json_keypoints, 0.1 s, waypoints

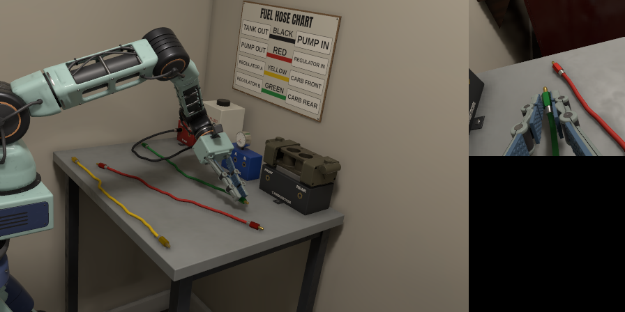R 605 -91 51, 5 -81 -58, -100 -6 -1, 15. Base. Camera -186 -954 580, 62 71 -34, 77 -62 12
{"arm": {"points": [598.9, 6.4, 121.3, 622.7, -89.9, 51.6, 587.9, -91.9, 51.1]}, "base": [0.0, 0.0, 0.000]}

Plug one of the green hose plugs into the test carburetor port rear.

{"arm": {"points": [584.0, -65.3, 137.7, 618.0, -157.3, 67.9, 598.5, -162.1, 67.6]}, "base": [0.0, -0.4, 0.000]}
